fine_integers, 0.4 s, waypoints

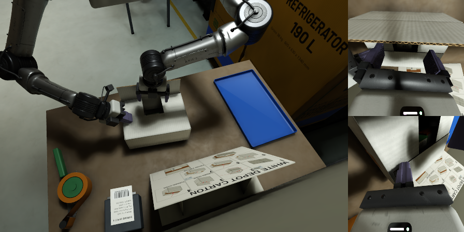R 416 -138 130, 10 67 -74, 10 73 68, 0. L 383 -22 184, -5 -5 -100, 31 95 -7, 94. Base. Camera 820 -102 808, -46 18 -87, 33 94 2
41600,-13803,12993,1918,28699,11176,0,38282,-2236,18355,-4961,-30622,928,9384,0,0,0

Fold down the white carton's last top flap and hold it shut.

41597,-13934,12411,1950,28762,11023,0,38448,-2516,22207,-8987,-31518,2457,9384,4,-7,1
